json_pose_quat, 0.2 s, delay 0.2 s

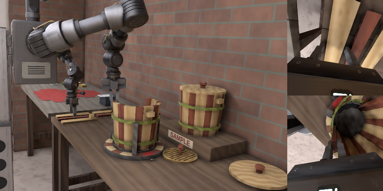R 384 -242 1007, 7 -2 -100, 95 -29 7, 14. L 319 357 795, 7 1 -100, 10 -100 0, 62. Base. Camera -69 -1456 1311, 44 88 -20, 90 -44 6
{"right": {"position": [0.384, -0.242, 1.007], "rotation": [0.027, 0.803, 0.594, 0.022], "gripper": 0.014}, "left": {"position": [0.319, 0.357, 0.795], "rotation": [0.001, -0.998, -0.049, -0.036], "gripper": 0.062}, "base": [0.000, 0.000, 0.000]}

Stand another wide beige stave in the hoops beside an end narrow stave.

{"right": {"position": [0.384, -0.242, 1.009], "rotation": [0.027, 0.802, 0.596, 0.021], "gripper": 0.068}, "left": {"position": [0.319, 0.358, 0.795], "gripper": 0.009}}
